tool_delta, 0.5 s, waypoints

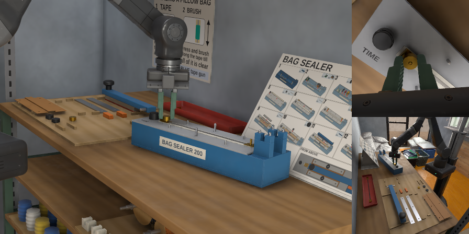R -11 363 1518, 0 100 0, 100 0 5, 19. Base. Camera 461, 1 24 97, 100 -4 0

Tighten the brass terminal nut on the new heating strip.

R500500499500500603481 B500500500
